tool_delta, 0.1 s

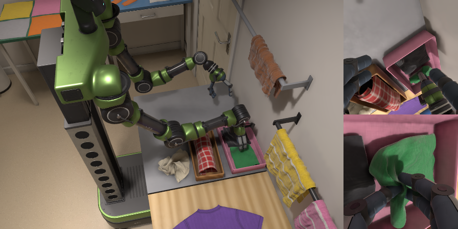R 326 1348 810, 19 86 -48, 15 -51 -85, 0, tips 0 -7 145, 12 5 147, -12 6 147. L 238 1225 1078, 26 87 -42, 85 -41 -32, 80, tips 0 49 145, 12 -48 147, -12 -49 147. Base. Camera 1397, -3 79 61, 100 3 0

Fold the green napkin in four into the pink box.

R500487502505500500500t500526484i500479489m500478488 L500500500
